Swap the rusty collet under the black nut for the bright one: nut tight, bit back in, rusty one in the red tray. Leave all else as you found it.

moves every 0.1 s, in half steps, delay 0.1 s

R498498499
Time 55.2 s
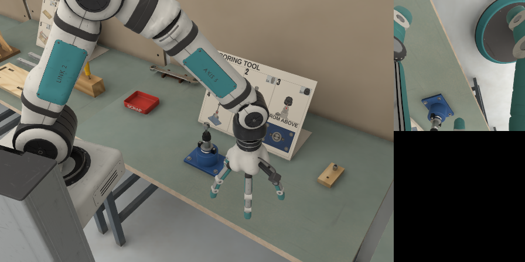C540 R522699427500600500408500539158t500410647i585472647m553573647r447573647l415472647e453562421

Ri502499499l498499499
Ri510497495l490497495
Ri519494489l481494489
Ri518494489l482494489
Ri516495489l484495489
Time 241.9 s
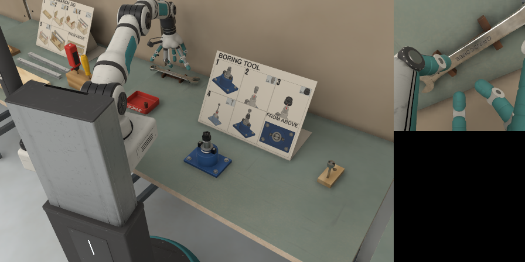C540 R464740663506600497556499583043t500470646i608465634m517524646r482524646l395466636e441646570

R501428498l496499497
R501428498l496499497
R501426496l496499497
R501426496l496498496
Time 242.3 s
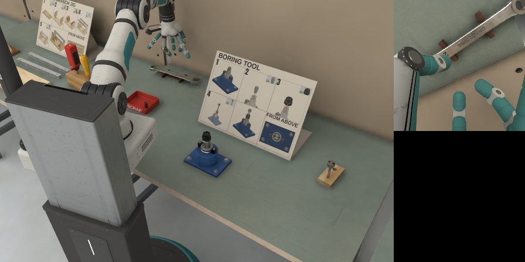C540 R464725663506600497555499583043t500470646i613463629m517524646r482524646l391465633e440639567

R501428496
R501430496l497499497
R499428489
R499426481
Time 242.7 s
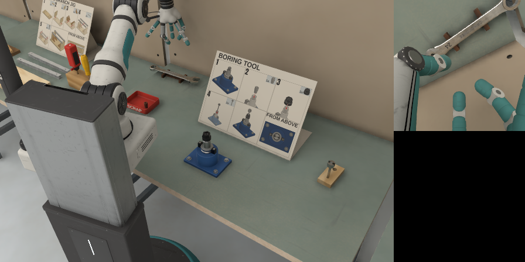C540 R464708662506600497556499583043t500470646i613463629m517524646r482524646l388464630e440632565

R501424467
R505424454
R521426443
R540434441
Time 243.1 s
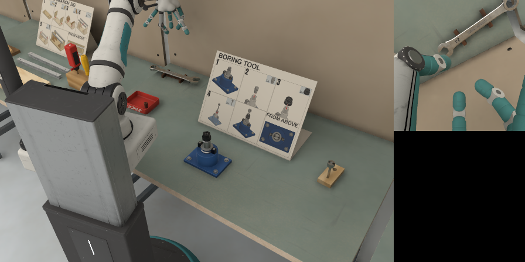C540 R465692654506600497556499583043t500470646i613463629m517524646r482524646l387464629e439618556

R565458442
R579480442498502501500
R584492424
R581496407500502500500
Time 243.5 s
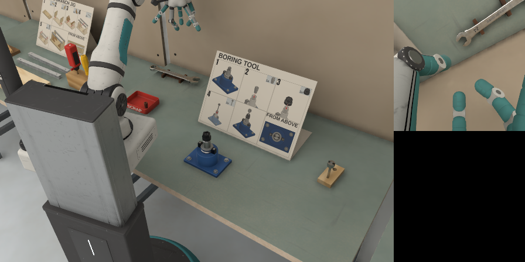C540 R478687643505600496556500583043t500470646i613463629m517524646r482524646l387464629e443611550

R579496394502502501500
R577496393
R579498394499502502500
R578500396499502502500
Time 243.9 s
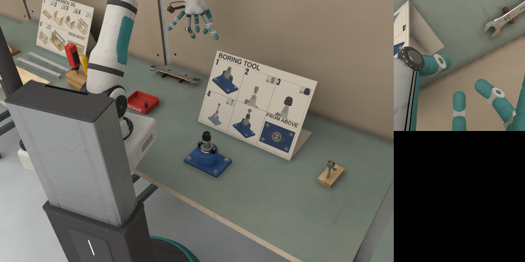C540 R495686621505600497557499582043t500470646i613463629m517524646r482524646l387464629e447600536

R580498396500502500500
R578498396500502500500
R578498396
R578498396500502500500
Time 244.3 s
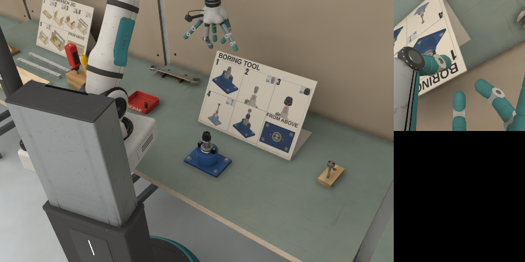C540 R512686599504600498558500581043t500470646i613463629m517524646r482524646l387464629e451594524

R578498396500502500500
R576498395499502502500
R576498395499502502500
R578498398500504500500
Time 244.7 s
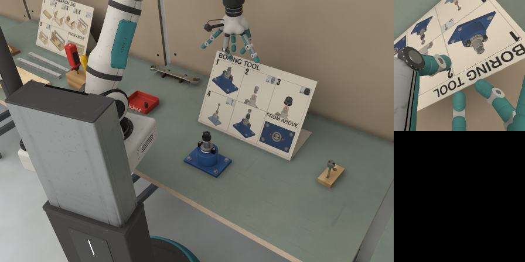C540 R529686578502600498559500581043t500470646i613463629m517524646r482524646l387464629e454592515

R578500398
R576500397500502500500
R576498395
R576498395500502500500
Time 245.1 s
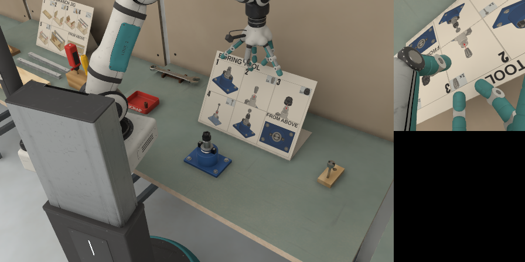C540 R547687553502600499560500580043t500470646i613463629m517524646r482524646l387464629e461592507

R576498395500502500500
R576498397500502500500
R576500397500502500500
R576500397500502500500
